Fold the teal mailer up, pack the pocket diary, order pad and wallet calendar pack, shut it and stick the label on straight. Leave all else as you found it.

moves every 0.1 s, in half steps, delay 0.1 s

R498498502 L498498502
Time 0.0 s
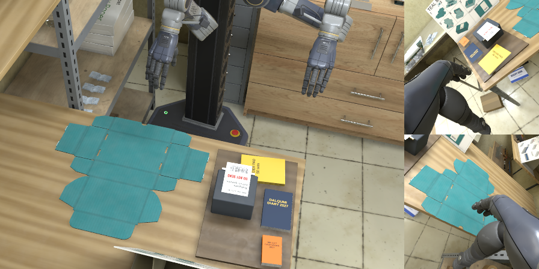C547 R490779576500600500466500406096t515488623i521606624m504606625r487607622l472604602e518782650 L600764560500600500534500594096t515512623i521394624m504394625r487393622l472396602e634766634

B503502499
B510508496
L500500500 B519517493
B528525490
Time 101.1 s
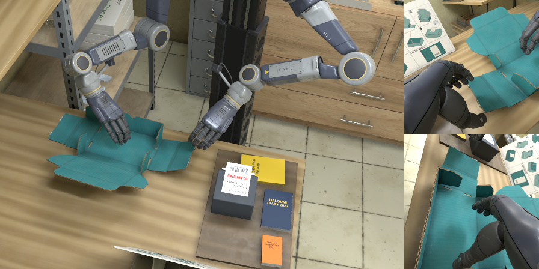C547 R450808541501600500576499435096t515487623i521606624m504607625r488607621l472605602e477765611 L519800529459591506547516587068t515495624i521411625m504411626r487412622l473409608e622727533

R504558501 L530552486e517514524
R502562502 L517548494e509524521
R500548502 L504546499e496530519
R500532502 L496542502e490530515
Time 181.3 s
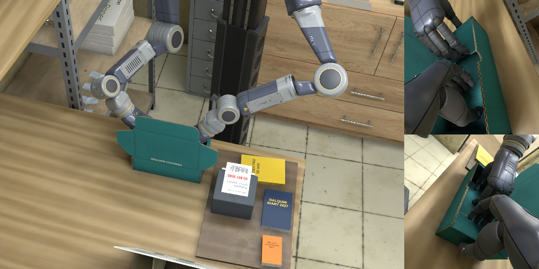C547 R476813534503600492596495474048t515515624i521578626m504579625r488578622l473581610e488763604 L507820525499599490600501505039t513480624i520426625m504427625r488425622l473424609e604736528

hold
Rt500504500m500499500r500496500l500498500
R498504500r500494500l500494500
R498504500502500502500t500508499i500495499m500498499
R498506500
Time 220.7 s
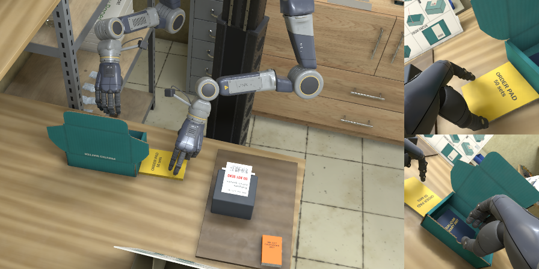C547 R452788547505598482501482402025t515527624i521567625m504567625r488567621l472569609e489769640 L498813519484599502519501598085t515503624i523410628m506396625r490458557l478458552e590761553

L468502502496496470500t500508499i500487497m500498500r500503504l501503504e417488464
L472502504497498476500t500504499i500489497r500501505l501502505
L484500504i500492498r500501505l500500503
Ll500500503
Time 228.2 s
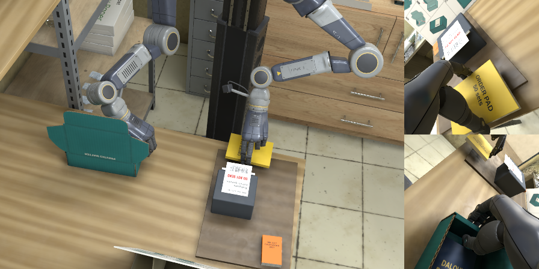C547 R472813527499600493598500479013t515532624i521560625m504560626r488562621l472563609e485760597 L556811528507600499521500598096t514512623i524401626m507401625r490457556l478459551e633735552

Rt501508498i499496499m500497499
Rt502516495i499491497m500495498r499494500l500496500
Rt500501500i499500500m500500499r499500500l500500501
Ri500501501m500501500l500501500
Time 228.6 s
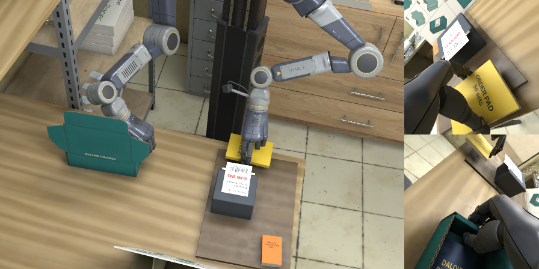C547 R472813527499600493598500479006t515536624i521557625m504558625r487558622l472559609e485760597 L556811528507600499521500598095t515512623i524401626m507401625r490457556l478459551e633735552

Ri500502501
Rr501500500 Lt502470505
hold
R502498502
R516498502m500499500
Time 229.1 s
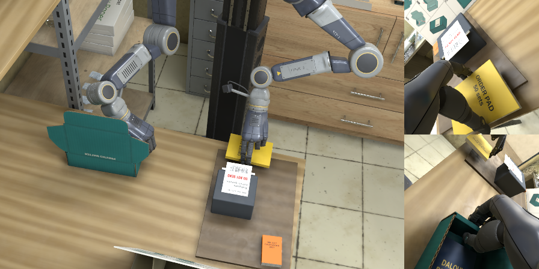C547 R472813527499600493598500479009t515535624i521559626m504559625r488559621l472561609e485760597 L556811528507600499521500598095t516511623i524401626m507401625r490457556l478459551e633735552

R532500500t500501500e519502504
R548500498500502500500
R560498496
R564498498t500502500
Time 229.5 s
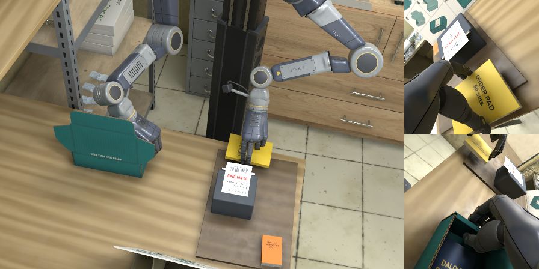C547 R480813526499600493597500478009t515534625i521559626m504558625r488559621l472561609e490761600 L556811528507600499521500598095t516511623i524401626m507402625r490457556l478459551e633735552

R562500498500502500500
R562500496
R562498498
R562500498498502500500
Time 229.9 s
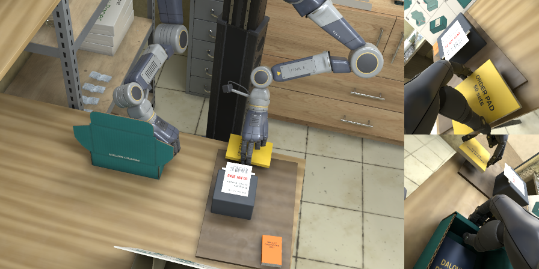C547 R495813525498600494597500477009t515535625i521559626m504558625r488559621l472561609e494763603 L556811528507600499521500598095t516511623i524401626m507402625r490457556l478459551e633735552

R562500496t501502499
R562498496500502498500
R562498498
R562498498500502500500
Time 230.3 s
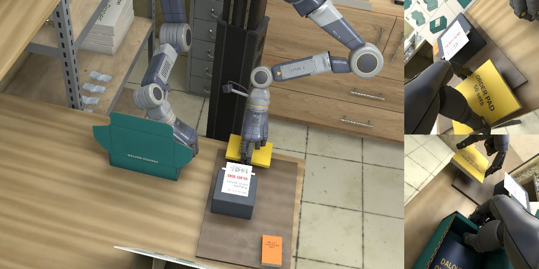C547 R509813524498600493597500475009t515535624i521559626m504558625r488559621l472561609e497763605 L556811528507600499521500598095t516511623i524402626m507402625r490457556l478459551e633735552

R558498498t500502499e521496503
R548498498 Lt500471504i499515502
R534498500
R516498500498502498500
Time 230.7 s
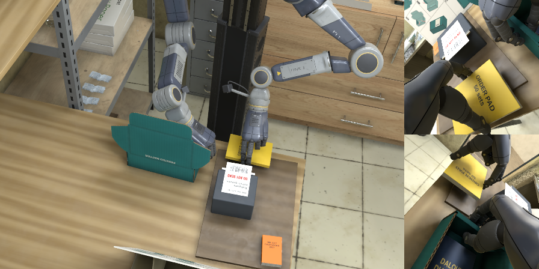C547 R521813523498600494597501475008t515535624i521559626m504558625r488559621l472561609e500762605 L556811528507600499521500598094t516511623i524402626m507402625r490457556l478459551e633735552

hold
Rt500502500
hold
Ri500499499
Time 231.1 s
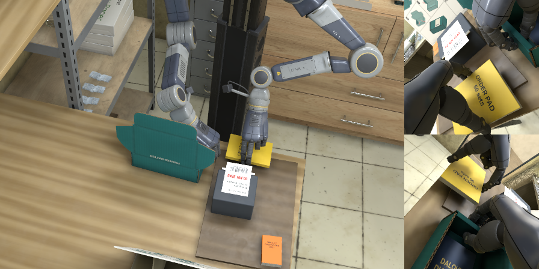C547 R522813523498600493597500474008t515536624i521559626m504559625r488559621l472561609e500763606 L556811528507600499521500598094t516511623i524402626m506402625r490457556l478459551e633735552

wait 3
Rt499496500i501504500m500505500r500505500l500505500
Rt499489500i501511500m500510499r500510500l500510500 Lt499471504
Rt499487500m500511500
Rt500492500i500506500m500506500
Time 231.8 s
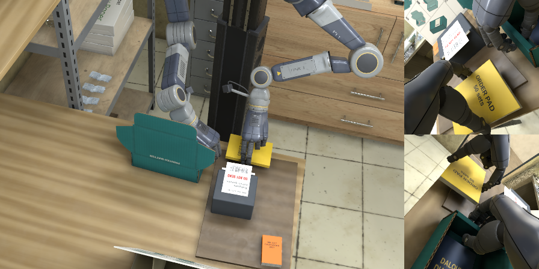C547 R522813523498600493597500474025t514527624i522568625m504567625r488567621l472569609e500763606 L556811528507600499521500598094t515511623i524402626m506402625r490457556l478459551e633735552

Rt501498500
hold
Rm500499500
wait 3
R498496502
R498488502
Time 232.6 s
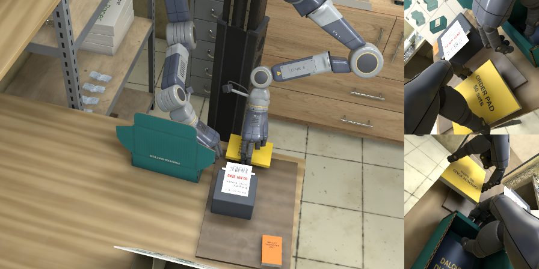C547 R522812523498600493597500474029t515525624i521569625m504568625r488569621l472571609e500763606 L556811528507600499521500598094t515511623i524402626m506402625r490457556l478459551e633735552

R499478504
R501466504
R501458504
R498456502
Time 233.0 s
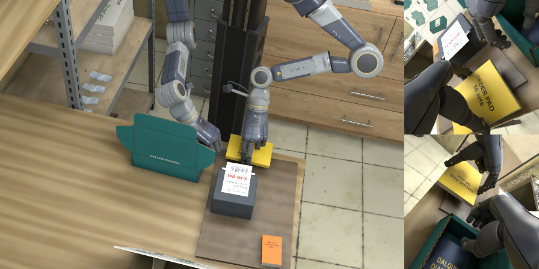C547 R522806523498600493597500474029t515525624i521569625m504568625r488569621l472571609e501763605 L556811528507600499521500598094t515511623i524402626m506402625r490457556l478459551e633735552

R496458502
R489464506500506500500
R477474511500512500500 L498496502
R460484519498520498500 L496482501
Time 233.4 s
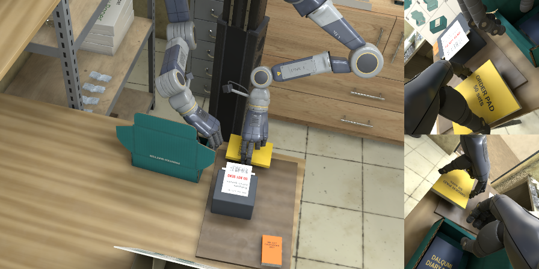C547 R520798524498600493595500470029t515525624i521569625m504568625r488569621l472571609e500763606 L556811528507600499521500598094t515511623i524402626m506402625r490457556l478459551e633735552

R445488523498528496500 L494464501498500500500
R433488527497534494500 L490444499
R423488530495540495500 L484434498496502501500
R420488533495542495500 L468440500494502501500e481508480
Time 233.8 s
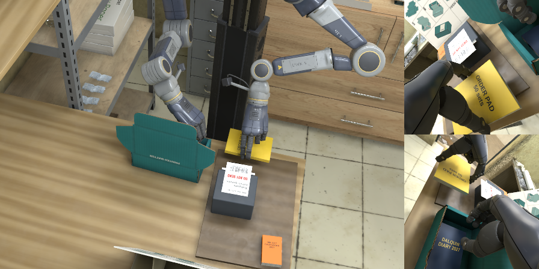C547 R505795529499600490584495446029t515525624i521569625m504568625r488569621l472571609e496767617 L554800527506600497521502598094t515511623i524402626m506402625r490457556l478459551e634733550

R420488533495542493500 L448454503492502501500e458530475
R419488531497542492500 L428474507492502499500
R417488531497542492500 L412488509490504499500
R418488533497542492500 L407492512488504502500
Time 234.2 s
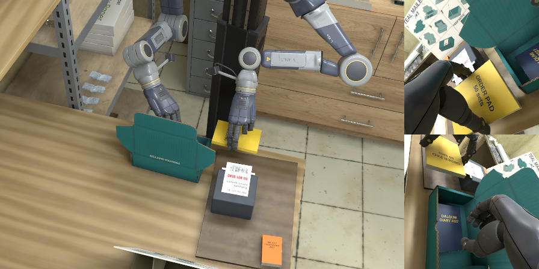C547 R487793535502599487562489422029t515525624i521569625m504568625r488569621l472571609e492769628 L539794528506599491523507597094t515511623i524402626m506402625r490457556l478459551e620744546

R420488533497542494500 L409492512488504502500
R422486532497542492500 L409494512488504502500
R422486532497540492500 L408498508488504502500t501472504i499515502
R422488532497540492500 L409506502490502501500e413536513
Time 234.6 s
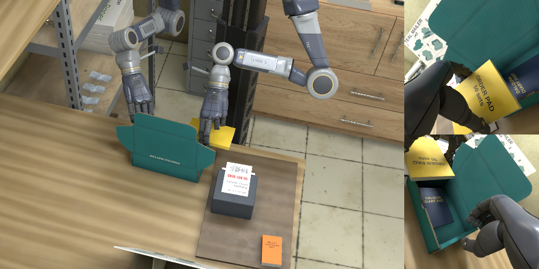C547 R469790542503599484533484407029t515525624i521569625m504568625r488569621l472571609e489769638 L518793529505598482526516595094t515511623i524402626m506402625r490457556l478459551e599757548

R425490530497540492500 L411512497492502501500e416524509
R435490527497534492500 L412516493492504503500e422512502
R448492521499526494500 L420518492492504503500e429502493
R466494515499518496500 L440512492494502503500e446496489
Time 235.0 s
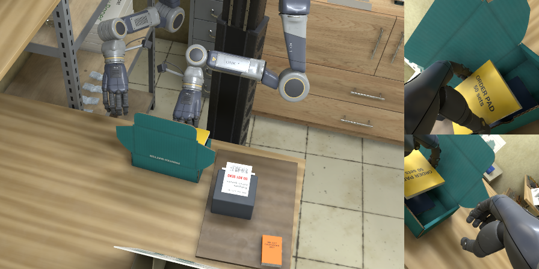C547 R454788548504598481507481402029t515525624i521569625m504568625r488569621l472571609e489769641 L499797528505597477528520594094t515512623i524402626m506402625r490457556l478459551e581760549

R483496508500512498500 L463506493e464494489
R495496505 L483500496496500502500
L496498499
R502498502
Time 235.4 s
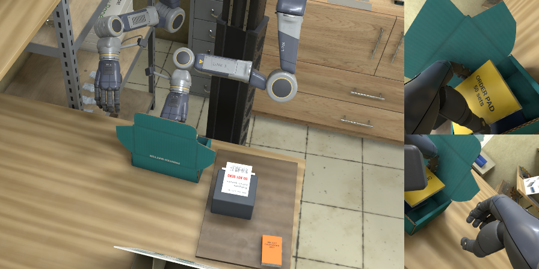C547 R452787548504598481501481402029t515525624i521569625m504568625r488569621l472571609e489769642 L494798527504597475527523593094t515512623i523402626m506402625r490457556l478459551e576759548

hold
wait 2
R504500499 L502498502
hold
R504500501
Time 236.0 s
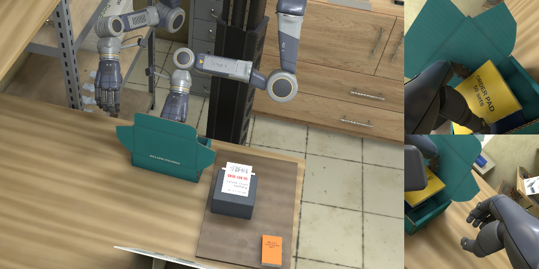C547 R452788548504598481502481402029t515525624i521569625m504568625r488569621l472571609e489769642 L494798527504597475528523593094t515512623i523402626m506402625r490457556l478459551e576759548

hold
hold
L502500500
L502512500
L502526500
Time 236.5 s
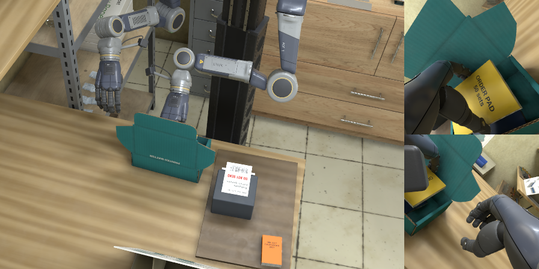C547 R452788548504598481502481402029t515525624i521569625m504568625r488569621l472571609e489769642 L494798526504597475528523593094t515512623i523402626m506402625r490457556l478459551e577759548

L502536500
L500542500
L500544502
L502542502
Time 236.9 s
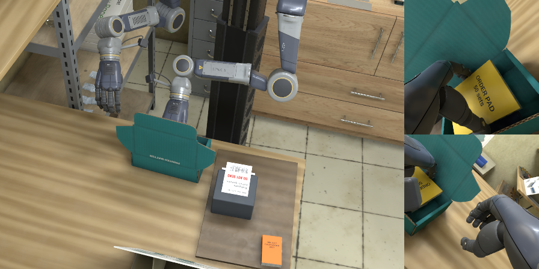C547 R452788548504598481502481402029t515525624i521569625m504568625r488569621l472571609e489769642 L494807526504597475527523593094t515512623i523402626m506402626r490457556l478459551e577761550

L502532500504500499500e500498500
L502522500508500499500e497496494
L500514498510500499500
L500514498512500496500
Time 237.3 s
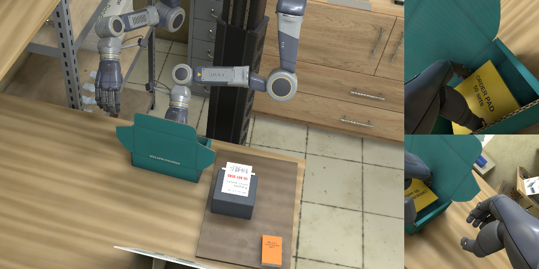C547 R452788548504598481502481402029t515525624i521569625m504568625r488569621l472571609e489769642 L494813526505598479528519594095t515512623i523402626m506402626r490457556l478459551e577760550

L502512498508500497500
hold
hold
hold
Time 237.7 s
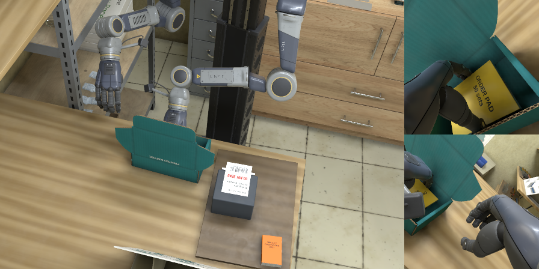C547 R452788548504598481502481402029t515525624i521569625m504568625r488569621l472571609e489769642 L494814526506598484528514595095t514512623i523402626m506403626r490457556l478459551e576760549

Lt501484504i500508502m500508500
Lt500499500i500501500m500501500
Lt500501500i500499500m500499500
L504508501t500502499i500497500m500497500
Lt500503499i500496500m500495500
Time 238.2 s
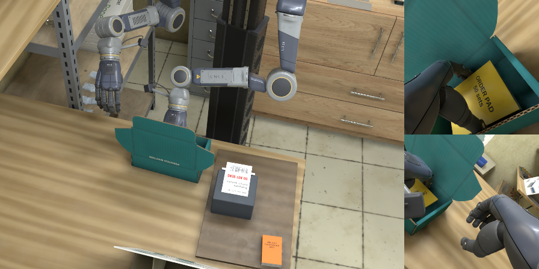C547 R452788548504598481502481402029t515525624i521569625m504568625r488569621l472571609e489769642 L494814526506598484528514595096t514514622i523401626m506402626r490457556l478459551e576760549

hold
Lm500496500
Lt501504498m500496499
Lt501505498
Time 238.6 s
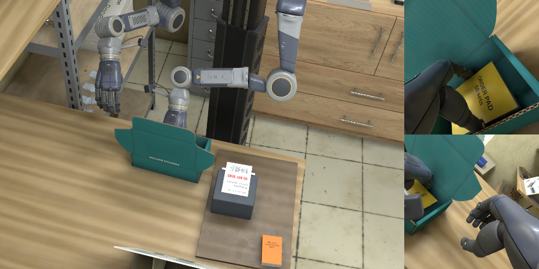C547 R452788548504598481502481402029t515525624i521569625m504568625r488569621l472571609e489769642 L494815526506598483528515595096t514513623i523399626m506400626r490457556l478459551e576760550

Lt500506498m500495499
Lt500507497
Lt500507497m500494499
Lt500508497m500493499
Lt501508497
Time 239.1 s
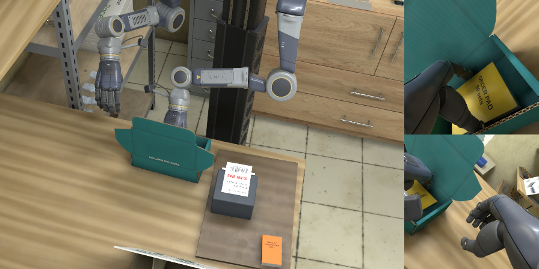C547 R452788548504598481502481402029t515525624i521569625m504568625r488569621l472571609e489769642 L494815526506598483528515595096t514513622i523399626m506400626r490457556l478459551e576760550

Lm500492498
hold
Lt502508497
Lm499492499
Lm499492499
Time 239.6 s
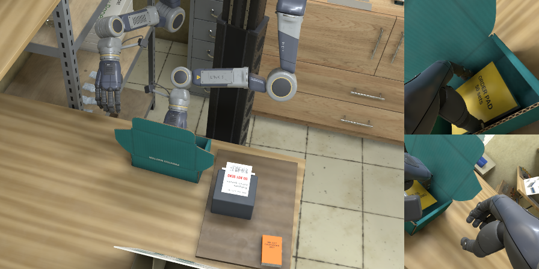C547 R452788548504598481502481402029t515525624i521569625m504568625r488569621l472571609e489769642 L494815526506598483528515595096t515513623i523399626m507398626r490457556l478459551e577760550

Lt502509496m499492499
L500500500502500500500t503509496m499492499
Lt502510495
Lt501511495
Lt500512494m499493498
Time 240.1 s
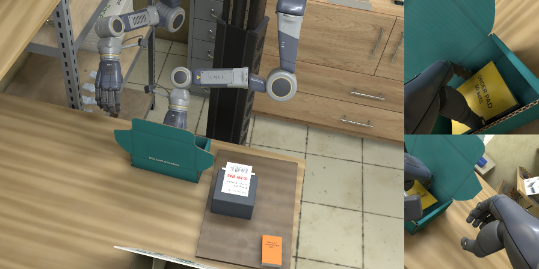C547 R452788548504598481502481402029t515525624i521569625m504568625r488569621l472571609e489769642 L494815526506598483528515595096t516512623i523399626m506397626r490457556l478459551e576760550

L502500502t500513494
Lt499513494
Lt500514494
Lt500515493
Lt500515493
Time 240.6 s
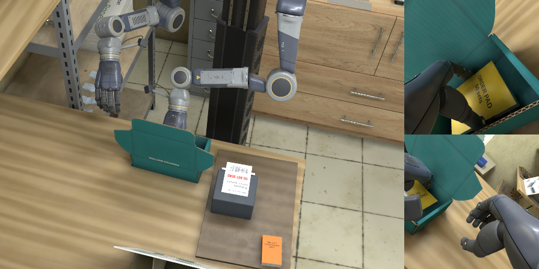C547 R452788548504598481502481402029t515525624i521569625m504568625r488569621l472571609e489769642 L494815526506598483528515595096t515513623i523399626m506398626r490457556l478459551e576760550

Lt500516493
Lt500516493
Lm500492498
Lt500515493
Lm500491498
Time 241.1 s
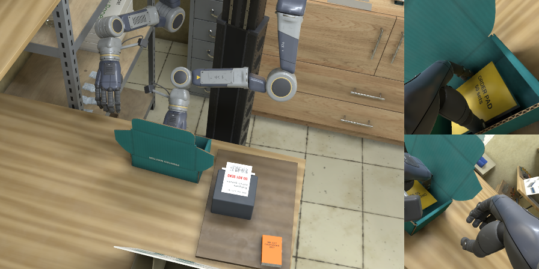C547 R452788548504598481502481402029t515525624i521569625m504568625r488569621l472571609e489769642 L494815526506598483528515595096t515514622i523399626m506399626r490457556l478459551e576760550

L502494504500500500500
L503484506492500503500m500490498
L502466504488500504500
L503448506490500503500
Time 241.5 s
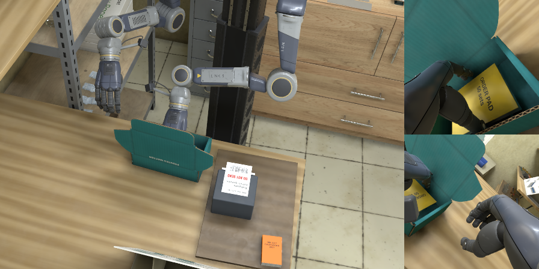C547 R452788548504598481502481402029t515525624i521569625m504568625r488569621l472571609e489769642 L494812526505597478528520594096t514519620i523399626m506396626r490457556l478459551e577761550

L505438505t500509495
L509432505t500505497e502492486
L523438503t499501499m500498499e515492488
L549456506502498500500m500499499e541502505
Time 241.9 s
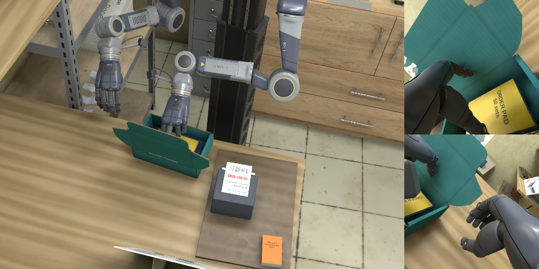C547 R452788548504598481502481402029t515525624i521569625m504568625r488569621l472571609e489769642 L496798527504597476528522593096t515526617i523399626m506392625r490457556l478459551e579760549

L575472502504496501500t499494503m499500500e567498503
L594484494506496501500t500490505i500498499m500502501r500501502l500501502e590484492
L604492478506496501500t500489505i500497499m500503501r500502504e603470485
L609498468506496501500t501491504i500496499r500503505l501502505e611456482
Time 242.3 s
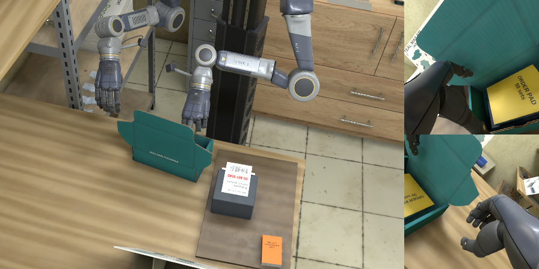C547 R452788548504598481502481402029t515525624i521569625m504568625r488569621l472571609e489769642 L515794525502598479525520595096t514517621i523400626m506392625r490458557l478459553e598756548

L612500461506496501500r500501506l501501503e615442485
L612500459506496499500e614430495
R500498502 L609500458506496499500i500498499r500500502l500500502e606424506
L604500448506496501500r500500502
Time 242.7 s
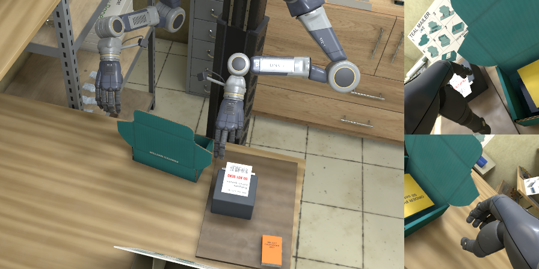C547 R452787548504598481502481402029t515525624i521569625m504568625r488569621l472571609e489769642 L540794516502599483522516596096t515512623i523396625m506394625r490459563l479460556e623741547

L592500434506496501500r500500502
L574500418508496501500r500500502l500500502
L556500402508494501500r500500502e524446485
L538498392506494501500e504454467
